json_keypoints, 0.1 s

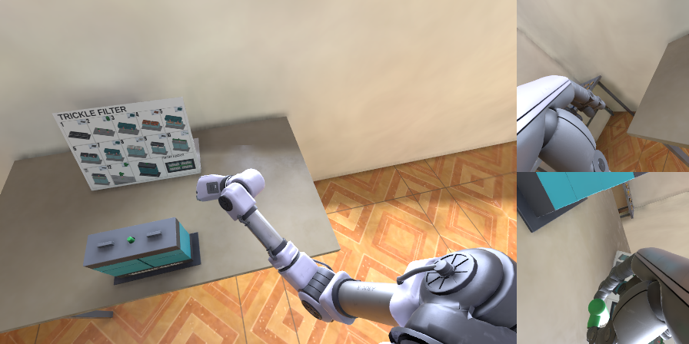R 589 -201 869, 52 -22 -83, 53 85 10, 15, tips 13 26 124, 22 68 125, 5 44 66, -12 41 57, -27 38 53. L 502 409 1070, 29 21 -93, -91 -25 -34, 96, tips 15 12 123, 26 -105 124, 5 -106 125, -16 -106 122, -40 -102 103. Base. Head -46 57. Camera 209 -50 1577, 38 -39 -84, -72 -70 0
{"right": {"points": [527.1, -174.0, 968.8, 579.7, -215.6, 867.7, 598.2, -185.9, 871.2], "thumb": [13.1, 26.0, 124.0], "index": [22.4, 68.3, 125.1], "middle": [5.0, 43.9, 65.5], "ring": [-11.6, 41.0, 57.3], "little": [-27.3, 38.3, 52.7]}, "left": {"points": [467.0, 382.9, 1182.2, 449.3, 393.9, 1050.6, 554.4, 423.2, 1089.9], "thumb": [15.0, 12.0, 123.1], "index": [25.9, -105.4, 124.4], "middle": [5.0, -106.2, 125.3], "ring": [-16.1, -106.3, 121.7], "little": [-39.7, -102.0, 103.2]}, "base": [0.0, 0.0, 0.000], "head": [-0.801, 1.000]}

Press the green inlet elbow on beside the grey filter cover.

{"right": {"points": [559.7, -146.2, 1011.4, 599.8, -174.3, 901.4, 610.6, -157.4, 902.8], "thumb": [18.7, 51.5, 115.8], "index": [20.4, 43.5, 116.0], "middle": [5.0, 43.9, 63.8], "ring": [-11.4, 41.1, 57.1], "little": [-27.1, 38.6, 52.1]}, "left": {"points": [467.0, 383.3, 1182.1, 449.2, 394.1, 1050.5, 554.3, 423.4, 1089.8]}, "base": [0.0, 0.2, 0.000]}
